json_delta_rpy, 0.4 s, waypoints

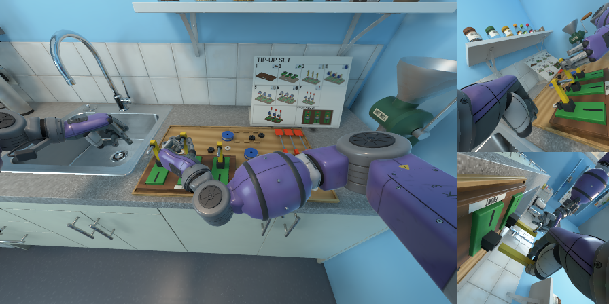R 493 142 143, 100 2 0, -2 100 2, 9, tips 15 35 124, 24 58 126, 7 59 125, -10 43 56. L 520 334 114, 28 -41 -87, -62 61 -49, 0, tips 21 -44 80, 17 -48 125, 6 -43 74, -10 -40 66. Base. Head 2 44. Camera 163 3 423, 72 3 -69, 4 -100 0

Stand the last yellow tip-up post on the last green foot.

{"right": {"position": {"x": 0.1, "y": -1.6, "z": -2.0}, "rotation": {"roll": 1.1, "pitch": 1.2, "yaw": -0.5}, "grip": 0.00, "thumb": {"thumb_x": 3.1, "thumb_y": 21.4, "thumb_z": -8.0}, "index": {"index_x": -2.3, "index_y": -11.1, "index_z": -3.8}, "middle": {"middle_x": -1.4, "middle_y": -8.3, "middle_z": -3.9}, "ring": {"ring_x": 0.0, "ring_y": -0.8, "ring_z": 0.7}}, "left": {"position": {"x": 0.0, "y": -0.1, "z": -0.1}, "thumb": {"thumb_x": 0.4, "thumb_y": -0.5, "thumb_z": 0.0}, "index": {"index_x": 0.0, "index_y": 0.0, "index_z": 0.3}, "middle": {"middle_x": 0.2, "middle_y": 0.0, "middle_z": 0.4}, "ring": {"ring_x": 0.0, "ring_y": 0.0, "ring_z": 0.3}}}
